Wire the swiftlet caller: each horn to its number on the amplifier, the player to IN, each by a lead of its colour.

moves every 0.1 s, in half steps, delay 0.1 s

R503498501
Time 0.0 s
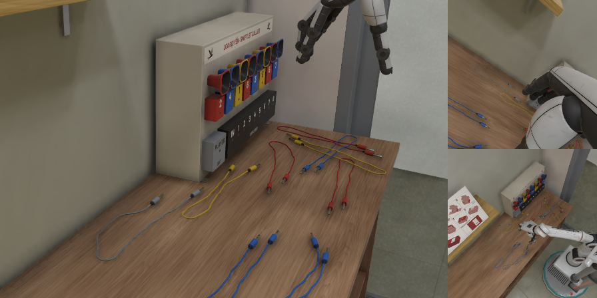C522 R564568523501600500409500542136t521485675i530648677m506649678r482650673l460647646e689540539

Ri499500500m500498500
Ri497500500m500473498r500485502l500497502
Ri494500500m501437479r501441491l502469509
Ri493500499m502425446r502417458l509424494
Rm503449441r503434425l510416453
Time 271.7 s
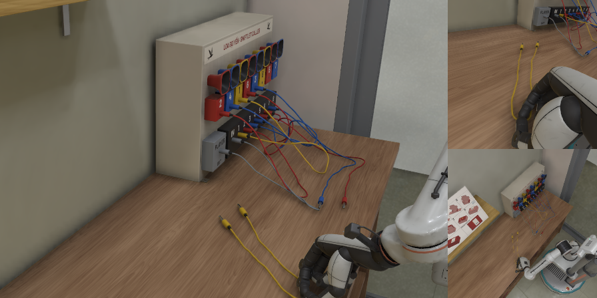C522 R550677481454588490477500597000t524554654i526577656m509562598r486558588l470557579e643554514

Rt500492500m500499505r500499504l500499503
Rm500501503l500500501
hold
Rm500501501
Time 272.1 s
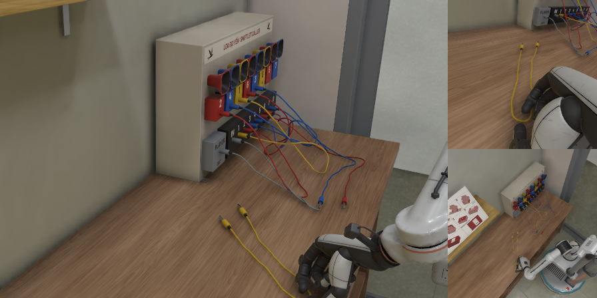C522 R550677481454588490477500597011t524543654i525590657m509561605r486557593l470555584e643554514

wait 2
R503498501
R504498500
R504496500
R504492500
R507484501500504500500
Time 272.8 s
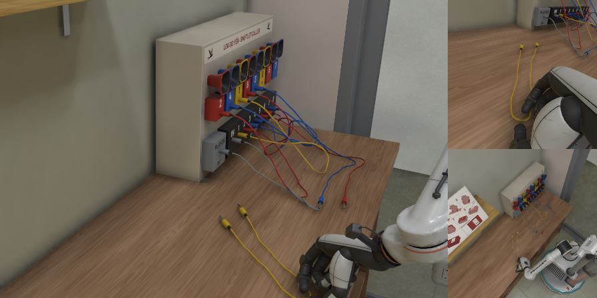C522 R551677481454588490477500597011t524543654i525590657m509561605r486557593l470555584e643554515

R510474502500512500500
R505466511500520500500
R500462527500528500500
R493466541500534500500
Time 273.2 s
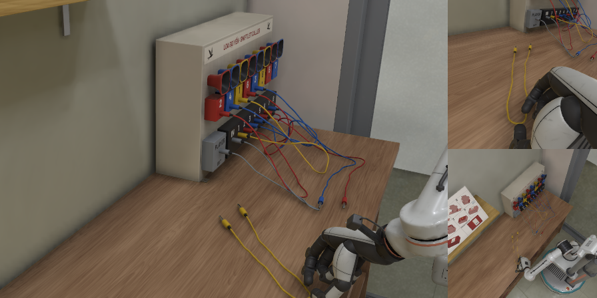C522 R552671483453588495488500599011t524543654i525590657m509561605r486557593l470555584e644553516

R485472552500534500500
R478478561500536500500
R476482565501536502500
R473486568501536502500
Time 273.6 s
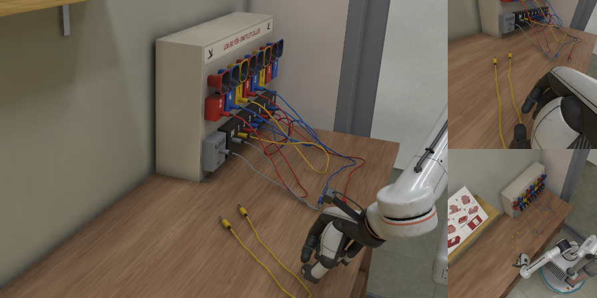C522 R549665495453588507515500599011t524543654i525590657m509561605r486557593l470555584e639555517

R470488572501536502500
R467490575501536502500
R465492576501536502500
R466494574501534502500
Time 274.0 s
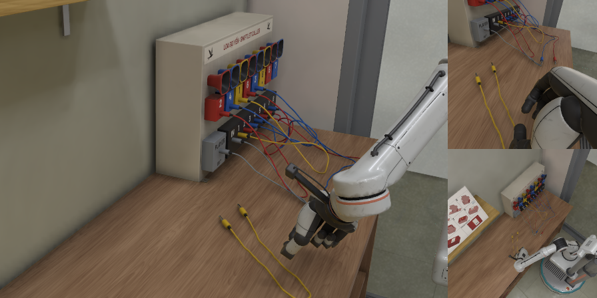C522 R542663511456588519541500591011t524543654i525590657m509561605r486557593l470555584e631558520

R465496574503536501500
R465498574503536501500
R465500574501534502500
R465500574501534502500
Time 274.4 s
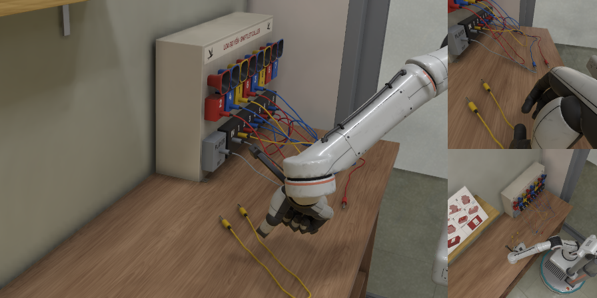C522 R534662528463588531564500576011t524543654i525590657m509561605r486557593l470555584e621564524

R466500572501534502500
R464502568501534502500
R466504567503534501500
R468508562503534501500
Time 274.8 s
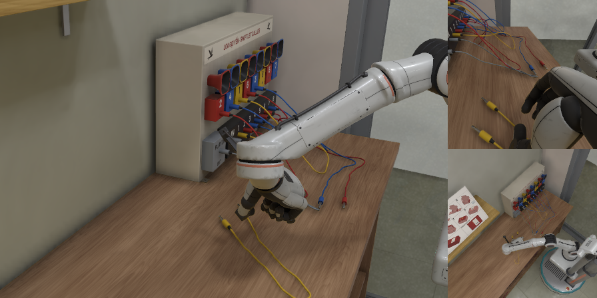C522 R526663544473587540583500556011t524543654i525590657m509561605r486557593l470555584e609574529

R469510557501534502500
R477510544501530502500
R486508527503522501500
R494506512503512501500
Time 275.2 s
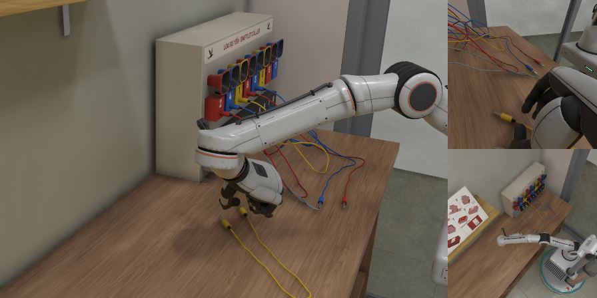C522 R521665555484587546594499534011t524543654i525590657m509561605r486557593l470555584e598587533

R500502504501504502500
hold
hold
R502498499
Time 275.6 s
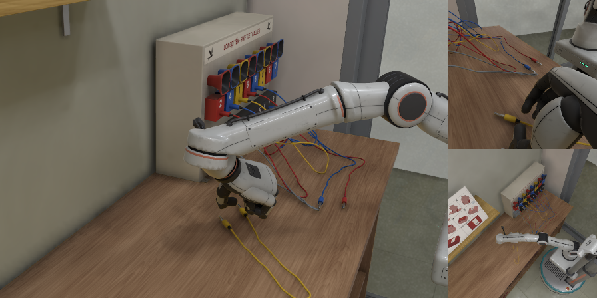C522 R520666556485587547595500531011t524543654i525590657m509561605r486557593l470555584e598588534

R503500501
R509510514
R513522527501502502500
R513534532
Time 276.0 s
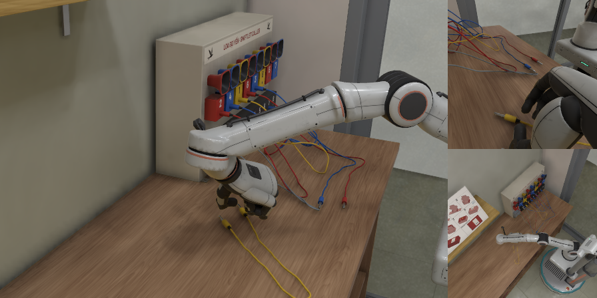C522 R521668558485587548595500531011t524543654i525590657m509561605r486557593l470555584e598587535

R511538528
R509536518
R505528506
R503514501
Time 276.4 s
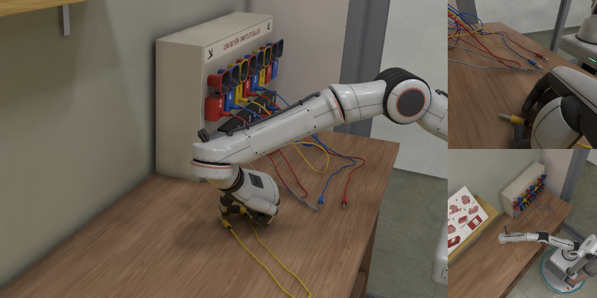C522 R523676563485586548595500530011t524543654i525590657m509561605r486557593l470555584e597588536

hold
hold
hold
Rt500503500i500498500
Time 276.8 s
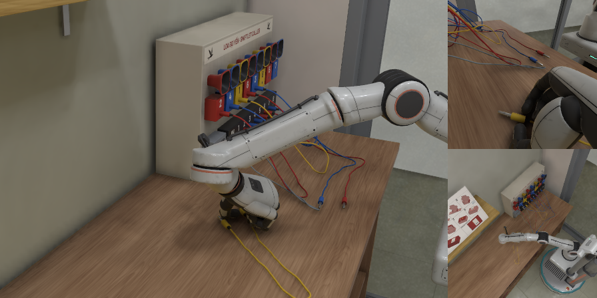C522 R523678563485586548595500530011t524543654i525590656m509561605r486557593l470555584e597588536

R503496501t500505500i500495500
hold
Rt500503500i501495500
Rt500502500i501495500
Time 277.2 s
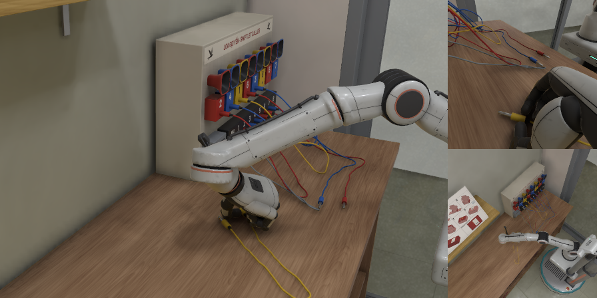C522 R523677563485587548595500530004t524548654i525585657m509561605r486557593l470555584e597588536

Rt500502500i501495500
Rt500503500i500495500
Rt500504500i500495500
Rt500500499i500499499
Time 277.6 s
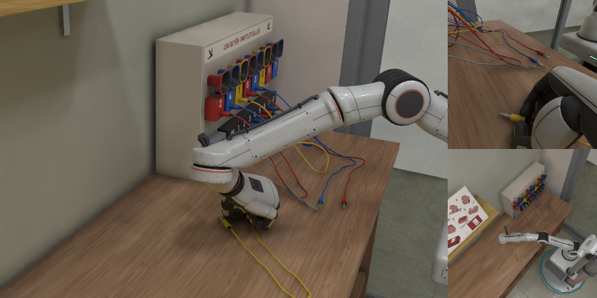C522 R523677563485586548595500530000t524550655i526580657m509561605r486557593l470555584e597588536

Rt501502498i501497497m500500498r500500498l500500499
Rt501505497i501494496m500499495r500500496l501500496
Rt501507497r500500496l501501496
Ri501494498m500500495r500500496l501501496
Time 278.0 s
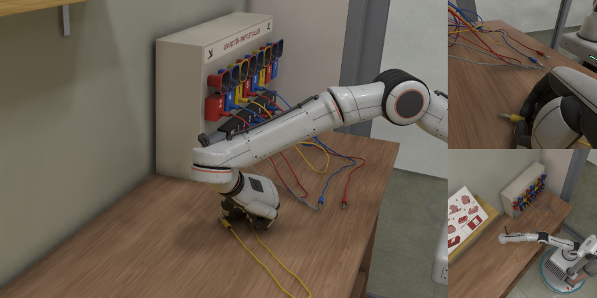C522 R523677563485586548595500530000t525551654i526579656m509561601r486557590l470556581e597588536

Rt501507498m500500495r500500496l501501496
Rm500500496r500501496
R504496500t500508497i501493497m500500496r500501496l500501497
Rm500500496r499501496l500501497
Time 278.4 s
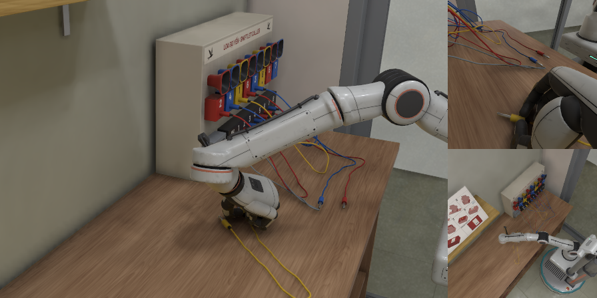C522 R523677563485586548595500530000t524551654i526579657m509561595r487558585l470557576e597588536

Rt501507497m500500496r499501496l500501497
Rm500501497l500501497
Rm500502498r500502498
R509490496t501511495i502490494l500501499
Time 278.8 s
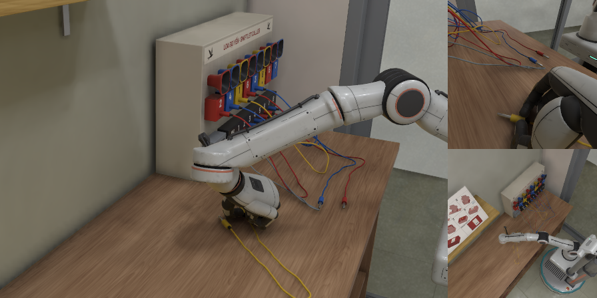C522 R523677563485586548595500530000t524551654i526579657m509562591r486559581l469559573e598588536

R523474487498496501500t501513494i502488493m500502499r500502499
R540452481498492501500t502514494i503487493r499502499
R553432481499488503500m500501499
R561420493499486503500
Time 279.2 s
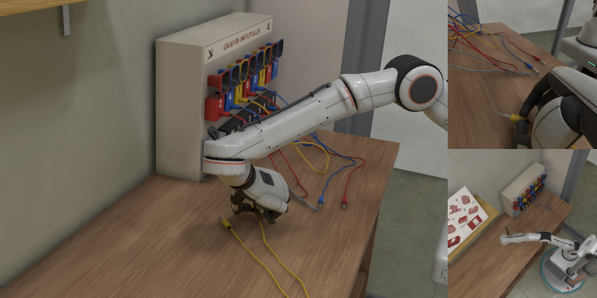C522 R530668559481587546593502536000t525552655i527579657m509564589r485561580l469559572e606575535

R563414506498486501500
R560414520498486501500
R559414532498486501500
R557418540498488501500
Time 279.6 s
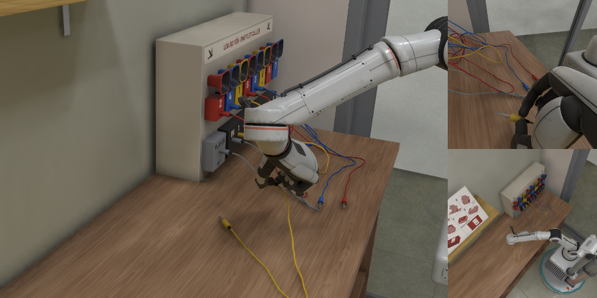C522 R543650562473587541588505547000t525552655i528579657m509564589r485561580l469559572e626556539

R554420547500488500500
R553422555500486500500
R553424561500486500500
R550430567500488500500
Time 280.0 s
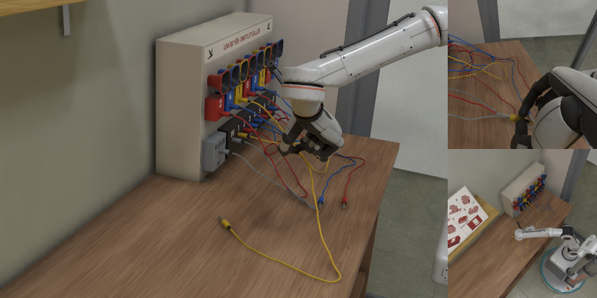C522 R554633573467587536582507557000t525552655i528579657m509564589r485561580l469559572e646545545

R546434573500488500500
R544438579500486500500
R544442583499486503500
R541446587502486504500
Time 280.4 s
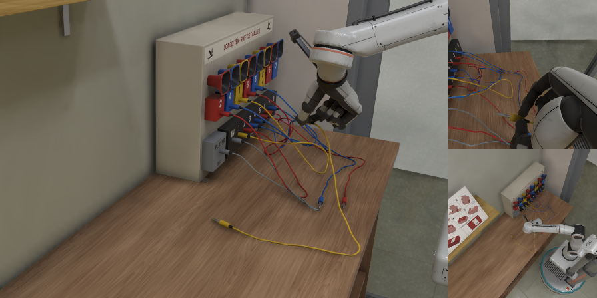C522 R563620589462587531575509566000t525552655i528579657m509564589r485561580l469559572e666541550

R539452590504486503500
R534460595504486505500
R531466598503486507500
R529474602503486507500
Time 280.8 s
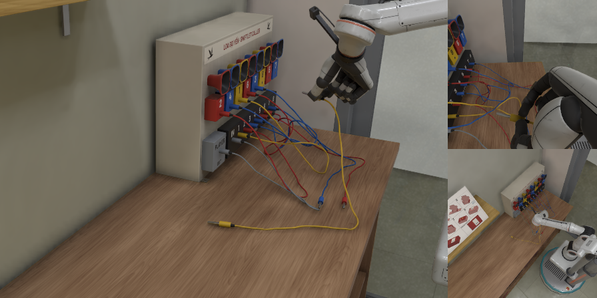C522 R570612609455585526566512574000t525552655i528579657m509564589r485561580l469559572e681540550

R526482605503486505500
R520490608501486502500
R514498609500486500500
R507508607500486500500
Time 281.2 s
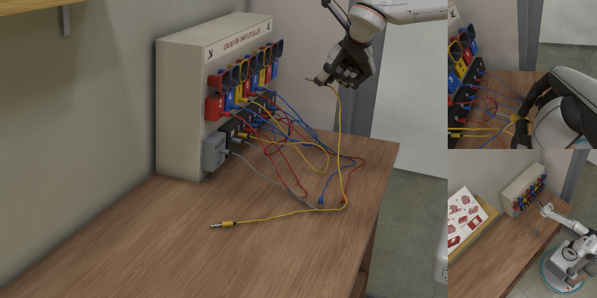C522 R573610631451585519556515582000t525552655i528579657m509564589r485561580l469559572e683541547

R502516607499486498500
R497522606498486496500
R490528604497488495500
R484536601498490496500
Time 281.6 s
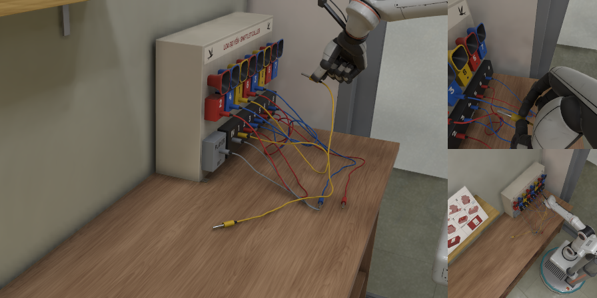C522 R572615653451587509547517587000t525552655i528579657m509564589r485561580l469559572e672540553

R478540597500490500500
R472542595503492501500
R466540592503494501500
R460538588501494502500
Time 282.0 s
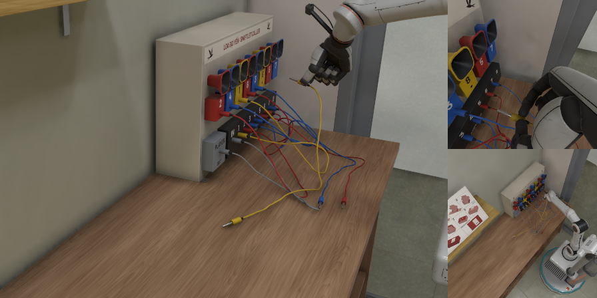C522 R566625673452587504540518590000t525552655i528579657m509564589r485561580l469559572e659543567

R454532584501496502500
R456524574503498501500
R464514555
R477506535
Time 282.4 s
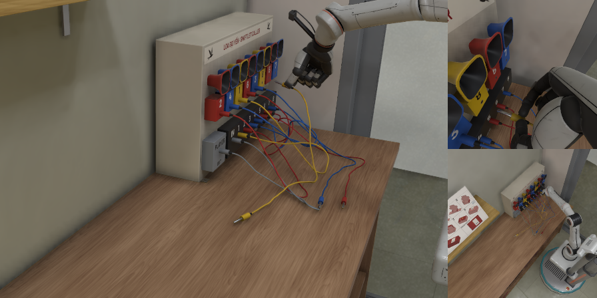C522 R556630688452587502538518591000t525552655i528579657m509564589r485561580l469559572e648550580

hold
R500498504t503511494i501488493
Rt502510495i500489494
Rt502506497i500493496m500500499r500501499
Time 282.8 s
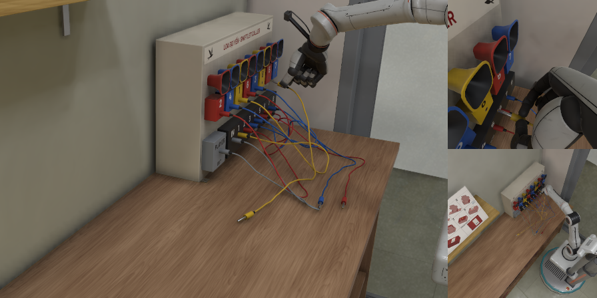C522 R555631690451587504538518591000t525552655i526579657m509564589r485561580l469559572e647551581

Ri501494497
Ri501494497
R499498498
hold
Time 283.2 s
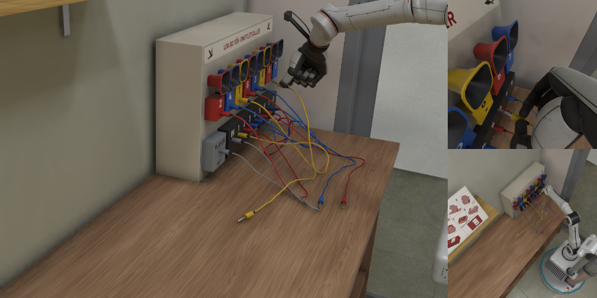C522 R555631690451587504538517591000t525551655i526579657m509564588r486562579l469559572e647551581

hold
hold
R498496501496494491500
R493496503493490481500
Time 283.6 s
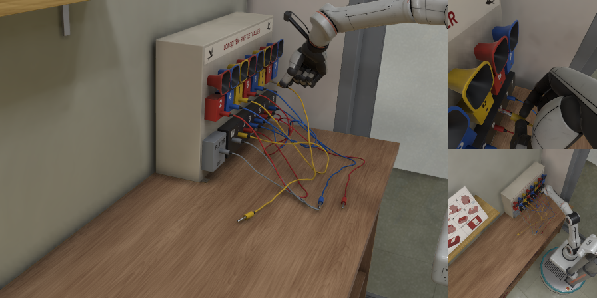C522 R554631690453588502537518591000t525551655i526579657m509564588r486562579l469559572e646552582

R489496505491490477500t501507497i501493497m500500501
R488496503491490477500t501508496i501492496
R487496504t502510495i502491495
R481498507498498496500t502511495i502489494
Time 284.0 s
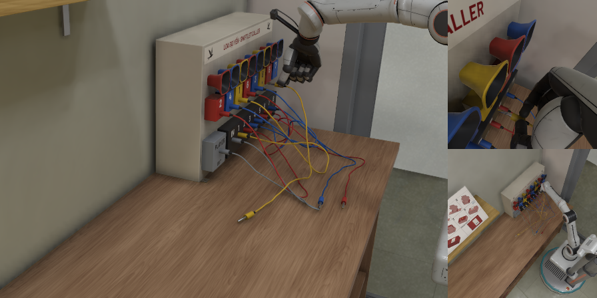C522 R552630691467594494534517593000t525551655i526578657m509564589r486562579l469559572e639557588

R479498508t502512494
R481500507t501509496i501492496
R490498503t501510495i502491495
R497496499t501506497i501494497m500500499
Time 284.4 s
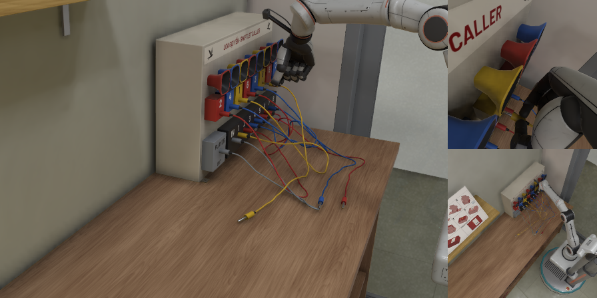C522 R548631693467594494534518593000t525552655i526578657m509564589r486562579l469559572e636560591

hold
hold
Rm500500501
hold
R498498501
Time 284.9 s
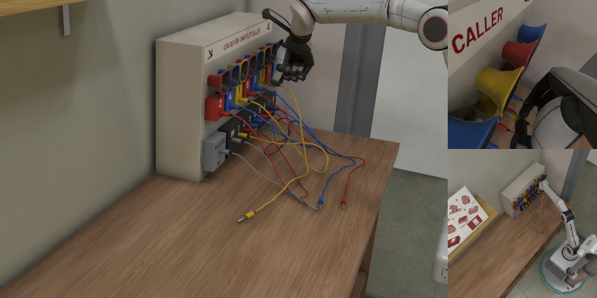C522 R548631693467594494534518593000t525551655i526578657m509564589r486562579l469559572e636560590

R493498503
R488500503
R490500503503500501500
R494498501503500507500t501507497
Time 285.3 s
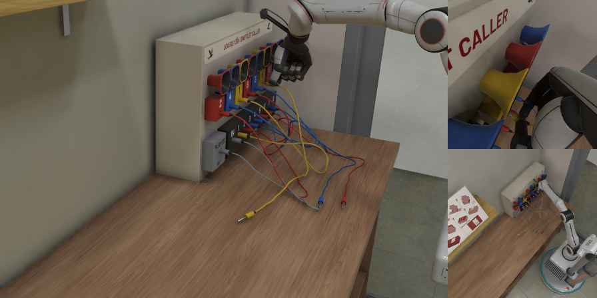C522 R546631694467594495534517593000t525551655i526578657m509564589r486562579l469559572e634562591

R499498498507500514500t501508496i502492496
R504498498509500518500t501506497i501494497
R504498498507500519500
R502498499504500513500
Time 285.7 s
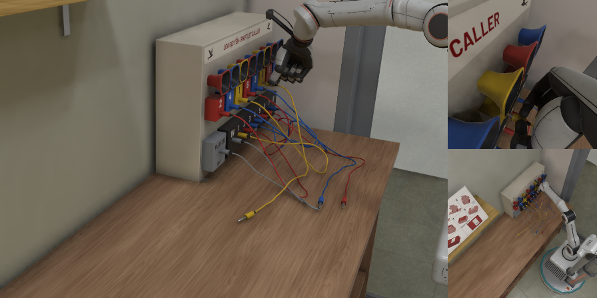C522 R545631694456590499531517593000t525551655i526579657m509564589r486562579l469559572e639557588

Rt500507497i501493496
R502498499501502502500i501494497
Ri501493496
hold
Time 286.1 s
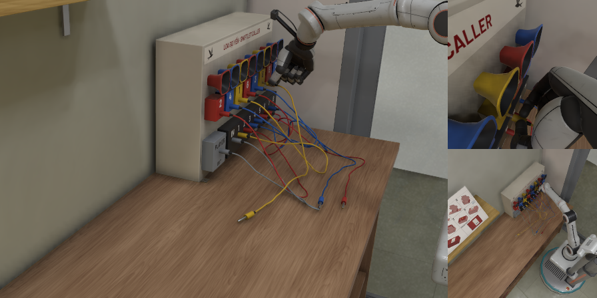C522 R545631694453588500532517593000t525551655i526579657m509564589r486562579l469559572e640556587

R499496498501500502500t501509496i502491495
R496496500503500507500t501511495i502490494
R494496501502500508500t502512494i503488493
R492498502i502489494
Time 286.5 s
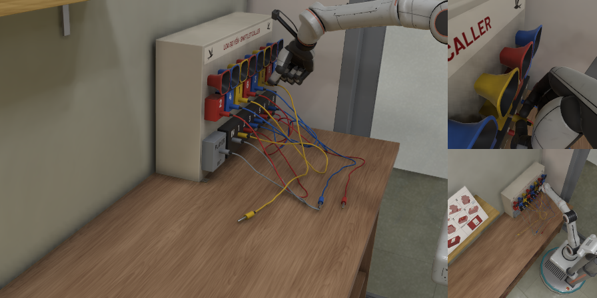C522 R544630694450587501531517593000t525551655i526579657m509564589r486562579l469559572e641556587

R489498501501500502500i502488493
R487498500t502515493i502486492
R487496500t503517492i503484490
R486496502t504519491i504482489
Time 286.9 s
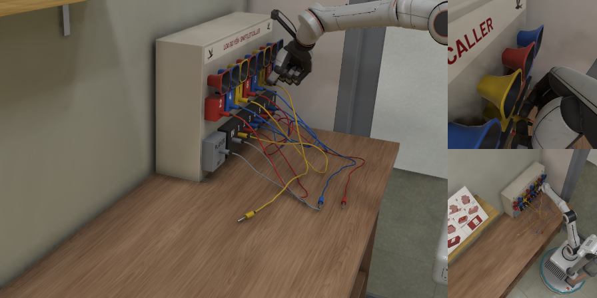C522 R543630695449586501532517593000t523552654i526579657m509564589r486562579l469559572e640557588

R486498502t505521489i505479487
R486498502t505523487i505477485
R486498502
R486498502
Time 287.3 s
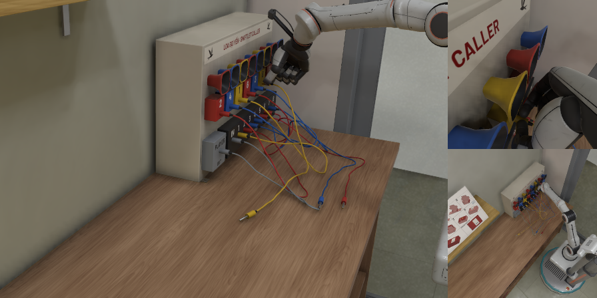C522 R541630696449586501532517593000t523552654i526579657m509564589r486562579l469559572e638558589

R483498501
hold
R487498502
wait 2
R496498500t503512495i503488494
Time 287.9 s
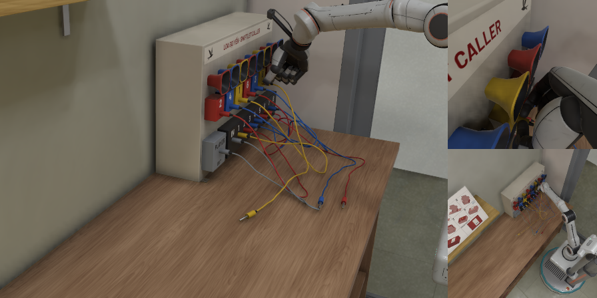C522 R540630696449586501532517593000t522552654i526579657m509564589r486562579l469559572e638558589

R504496498500500500500t500499500i500499500
R505492497i499501500
R508488494500498500500t499498500i499502500
R514478482502492499500t500498500i500502500
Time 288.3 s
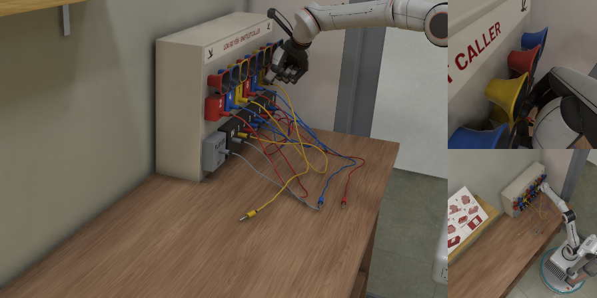C522 R541629695449586501532517593001t522551654i526581658m509564589r486562579l469559572e639557588

R519468466502484499500t500497500i500502499
R522466439504474498500t501492500i499508498m500498506r500497504l501498504
R524474415504468498500t502494500m500499508r500498504l500498504
R521484404504468498500t502497500i499505499m499500508r500497509l501497508
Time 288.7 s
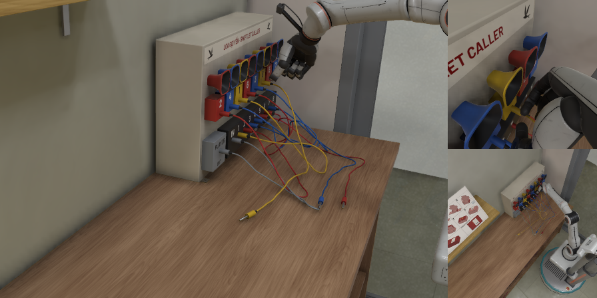C522 R545623683450587495515515598011t523544654i525589657m509562595r486559583l469558575e648550579

R515494402504470498500m499500508r500499506l500499505
R512504399502470499500m500499507l501500504
R509508398500470500500m500499505r500500503l501500502
R507512399502470499500m500500503r500500503l501500502
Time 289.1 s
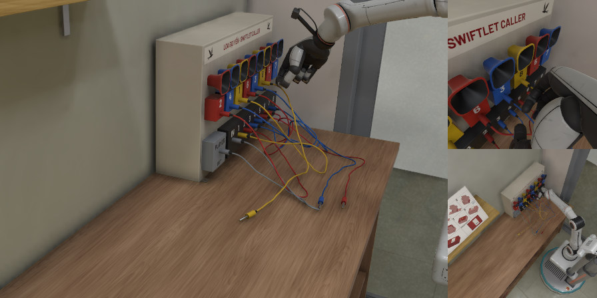C522 R548624661453587486493512599011t524544654i525590656m509562604r486558589l469556581e658543567

R505516398502470499500r500500503l500500503
R503520399500470500500r500500503
R499520401500472500500r500499502l501499502
R496524400500472500500
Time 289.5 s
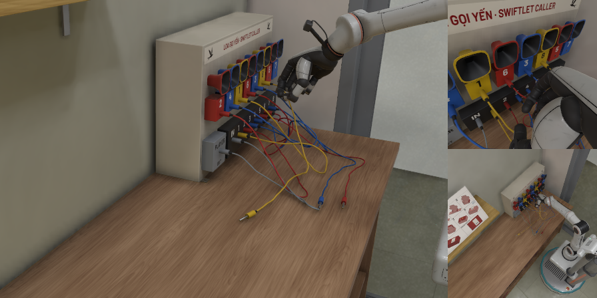C522 R549628638457588479471509595011t524544654i525590656m509562605r486558593l469556584e666541558

R496526400503470501500
R495528401501470502500
R491528402500472500500
R489532403500472500500
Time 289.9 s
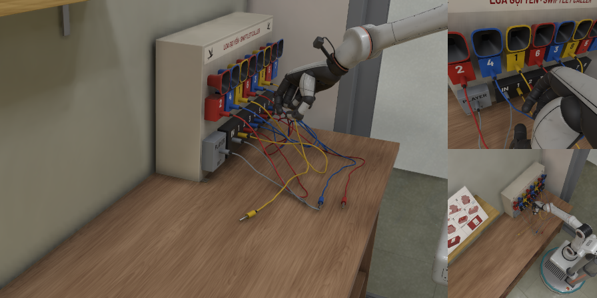C522 R548634616462588472452507587011t524544654i525590656m509562605r486557594l470555585e672540553

R487534404501470502500
R485536403501470502500
R483538404501470502500
R482540407499470503500
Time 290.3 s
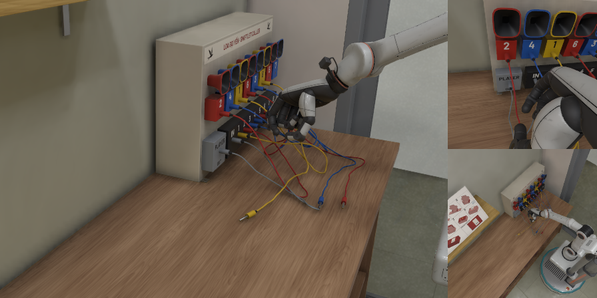C522 R545643595468589467433504575011t524544654i525590656m509562605r486557594l470555585e673540551

R479542410499470503500
R473548411500468504500
R470552414500468504500
R467556427499470503500
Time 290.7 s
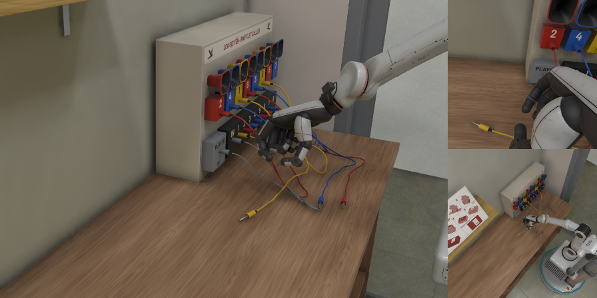C522 R540653576475589461418502557011t524544654i525590656m509562605r486557594l470555585e666541554

R464558438499470503500
R464554462500476504500
R472542482500484504500
R483522497
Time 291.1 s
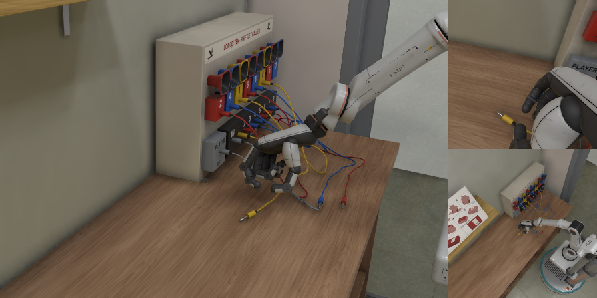C522 R534665566482589458409500541011t524544654i525590656m509562605r486557594l470555585e653543558

R494506501
hold
R502498499498500501500
hold
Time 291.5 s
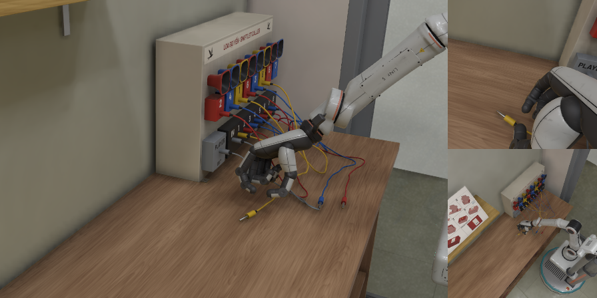C522 R533666566481589457409500540011t524544654i525590656m509562605r486557594l470555585e651544559

R501498502
hold
R500500500
R492510493
R482522484
